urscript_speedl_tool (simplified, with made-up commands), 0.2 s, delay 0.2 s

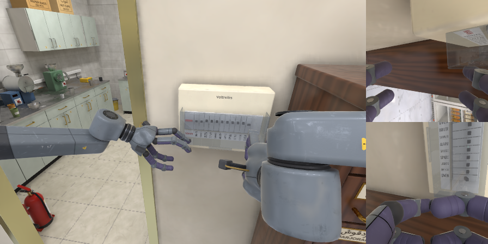R 190 302 383, 19 48 86, 14 -88 46, 0, tips 0 0 176, 22 13 130, -22 14 130, -22 -14 130. L -19 391 536, 84 53 12, 54 -82 -18, 97, tips 20 59 176, 22 -58 176, -22 -58 176, -22 57 176. Camera 1785, 0 44 90, 100 0 0

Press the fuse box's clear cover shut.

right: speedl(in_tool([-0.003, -0.002, -0.001, 0.00, 0.00, 0.00]), a=5)
right: rq_move(255)
right: set_thumb([0.000, 0.000, 0.000])
right: set_index([0.000, 0.000, 0.000])
right: set_middle([0.000, 0.000, 0.000])
right: set_ring([0.000, 0.000, 0.000])
left: speedl(in_tool([0.001, 0.001, 0.001, 0.00, 0.00, 0.00]), a=5)
left: rq_move(91)
left: set_thumb([0.005, -0.001, -0.002])
left: set_index([0.000, 0.000, 0.000])
left: set_middle([0.000, 0.000, 0.000])
left: set_ring([0.000, 0.000, 0.000])
